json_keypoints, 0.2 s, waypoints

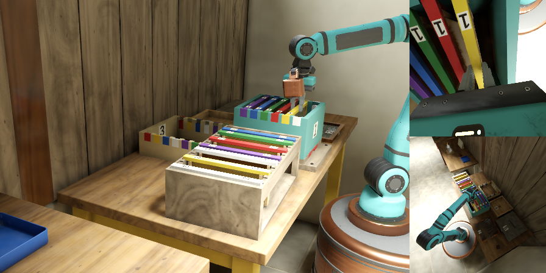R 456 75 189, 0 0 -100, -92 38 0, 19. Camera 674 1708 609, 7 -94 -32, -100 -9 3
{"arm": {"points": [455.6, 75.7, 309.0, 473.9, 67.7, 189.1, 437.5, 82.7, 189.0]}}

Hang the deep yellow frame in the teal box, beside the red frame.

{"arm": {"points": [455.5, 76.3, 309.1, 480.8, 65.3, 189.1, 430.5, 86.0, 189.0]}}
